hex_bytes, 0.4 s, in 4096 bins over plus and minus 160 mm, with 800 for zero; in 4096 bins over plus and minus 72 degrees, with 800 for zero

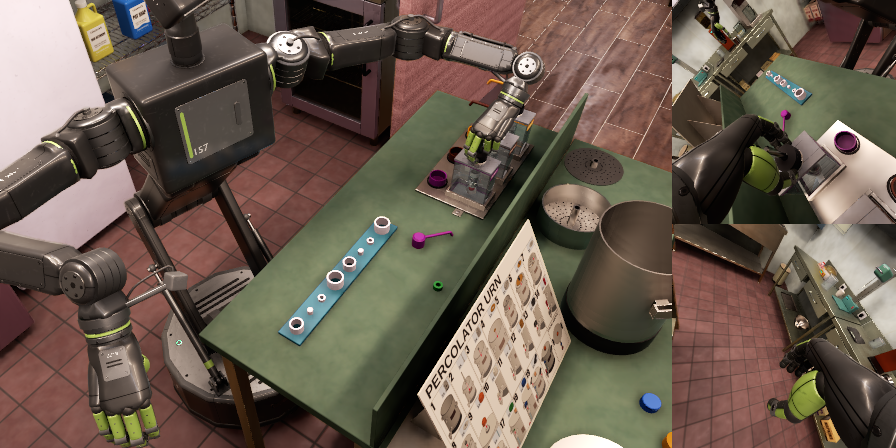R -279 802 385, 0 100 -1, 30 -1 -95, 50, tips 15 14 124, 21 79 125, 4 80 125, -12 80 122, -27 82 109. L 341 914 1099, -1 100 -2, 73 2 68, 32, tips 15 -23 124, 24 -70 125, 6 -70 125, -10 -42 56, -22 -42 51. Base. Camera 1066, -1 73 69, 100 1 0

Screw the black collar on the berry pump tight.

7FC7FD7FF8008008007918008008008008008008008008008008008008008008008058017ED7FC80081F9187F495884F81572E82380174482780280880F800800800800800800
